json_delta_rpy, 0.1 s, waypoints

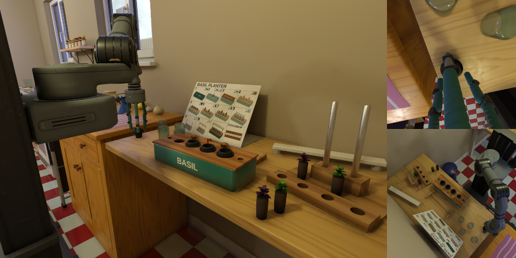R 461 379 54, 0 1 -100, 50 -87 -1, 66. Base. Camera -111 -639 370, 66 69 -28, 72 -70 -2

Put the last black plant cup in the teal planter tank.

{"arm": {"position": {"x": -0.3, "y": -0.1, "z": 0.5}, "rotation": {"roll": -0.3, "pitch": -0.4, "yaw": 0.0}, "grip": 0.34}, "base": {"forward": 0.0, "left": 0.6, "turn_left": 0.0}}
